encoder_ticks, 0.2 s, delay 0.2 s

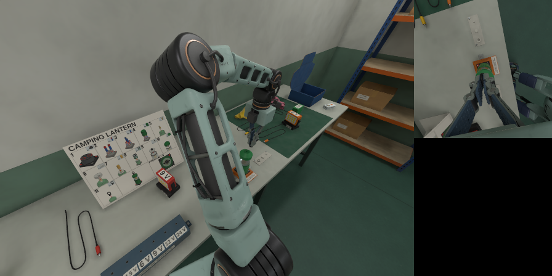R joints -16 40 -73 104 41 68 3, 403 -281 211, 1 -2 -100, -96 -29 0, 4. Torso joints 347. Base. Camera -3 103 691, 69 -28 -66, -38 -92 0
1869,2498,1216,3229,2513,2816,2082,4,347,0,0,2048

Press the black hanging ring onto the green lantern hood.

1823,2489,1198,3265,2511,2805,2094,0,347,0,0,2048
